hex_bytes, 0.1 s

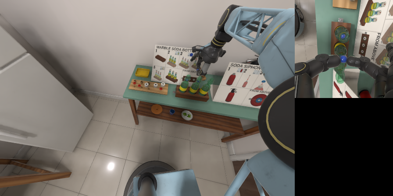R 322 418 501, -6 99 12, 17 -10 98, 11, tips 0 -19 158, 30 100 174, 0 15 160, -30 100 174. Base. Head 83 55. Camera 675, 0 82 57, 100 0 0

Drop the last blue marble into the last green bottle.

78180080379282A9CDFFF800800800800800800800800800800800800800800800800800
